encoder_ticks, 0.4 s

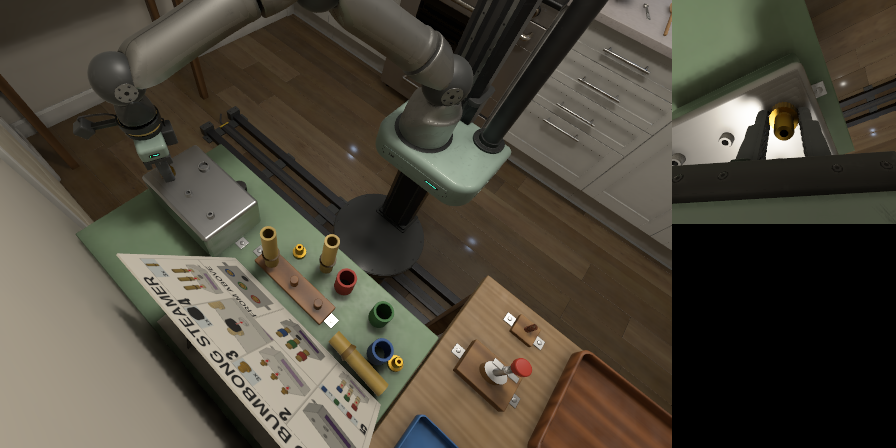R joints 42 52 33 63 -27 71 -172, 630 -289 108, 0 0 -100, -34 -94 0, 30. Torso joints 510. Camera 759 230 713, -42 -26 -87, -68 73 11
2530,2645,2418,2770,1744,2859,92,30,510

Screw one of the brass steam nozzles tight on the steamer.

2519,2639,2394,2770,1764,2854,198,24,510
